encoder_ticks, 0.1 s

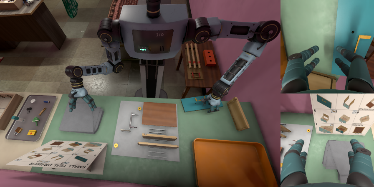R joints -5 2 40 133 31 -97 59, 411 -399 260, 64 5 -77, 9 -100 0, 112, tips 19 -66 131, 19 66 131, -19 66 131, -19 -66 131. L joints 5 95 -59 120 45 -37 65, 288 424 78, 18 6 -98, -96 -22 -19, 42, tips 19 29 132, 19 -29 131, -19 -29 131, -19 29 131. Torso joints 821. Base. Camera 660 11 947, -47 -9 -88, -8 99 -6
1989,2066,2505,3563,2403,945,2725,112,19,-66,131,19,66,131,-19,66,131,-19,-66,131,2099,3133,1378,3408,2565,1629,2788,42,19,29,132,19,-29,131,-19,-29,131,-19,29,131,821,0,0,2048

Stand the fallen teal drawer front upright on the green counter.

1990,2067,2505,3562,2403,945,2726,112,19,-66,131,19,66,131,-19,66,131,-19,-66,131,2118,3199,1172,3518,1971,1657,3303,42,19,29,132,19,-29,131,-19,-29,131,-19,29,132,821,0,0,2048
